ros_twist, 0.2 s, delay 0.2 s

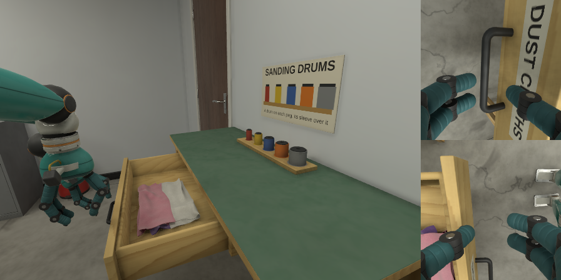R 463 -108 899, 0 0 -100, -100 -1 0, 32, tips 0 -25 145, 12 24 146, -12 24 146. L 452 116 802, 46 1 -89, 89 0 46, 30, tips 0 24 145, 12 -23 147, -12 -23 146. Base. Camera 618 -555 1160, 31 91 -28, 94 -34 -5

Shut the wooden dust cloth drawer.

right_twist: {linear: {x: 0.000, y: 0.000, z: 0.000}, angular: {x: 0.00, y: 0.00, z: 0.00}}
right_gripper: {position: 0.032}
right_thumb: {thumb_x: 0.000, thumb_y: 0.000, thumb_z: 0.000}
right_index: {index_x: 0.000, index_y: 0.000, index_z: 0.000}
right_middle: {middle_x: 0.000, middle_y: 0.000, middle_z: 0.000}
left_twist: {linear: {x: 0.009, y: 0.000, z: -0.040}, angular: {x: 0.01, y: -0.13, z: 0.00}}
left_gripper: {position: 0.030}
left_thumb: {thumb_x: 0.000, thumb_y: 0.000, thumb_z: 0.000}
left_index: {index_x: 0.000, index_y: 0.000, index_z: 0.000}
left_middle: {middle_x: 0.000, middle_y: 0.000, middle_z: 0.000}
cmd_vel: {linear: {x: 0.000, y: 0.000}, angular: {z: 0.00}}
